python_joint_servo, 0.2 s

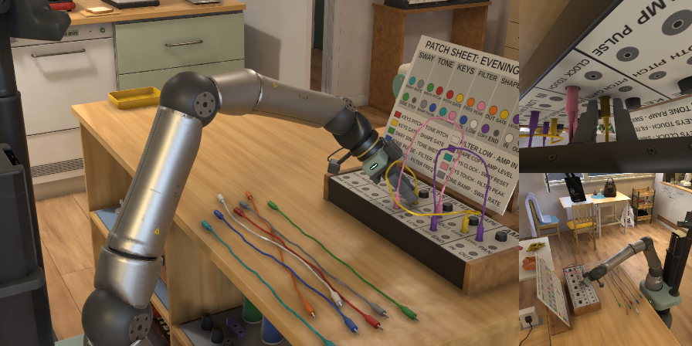R joints -24 24 -15 88 -41 48 77, 677 11 80, 52 -48 -71, 68 73 0, 18. Torso joints 269. Base. Camera -234 -982 677, 45 80 -39, 87 -49 0
arm.servo_j([-0.415, 0.419, -0.261, 1.533, -0.716, 0.834, 1.341])
arm.gripper.move(0.018)
torso.move(0.269)
base.move(0.000, 0.000, 0.000)

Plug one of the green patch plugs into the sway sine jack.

arm.servo_j([-0.420, 0.406, -0.257, 1.531, -0.709, 0.852, 1.334])
arm.gripper.move(0.026)
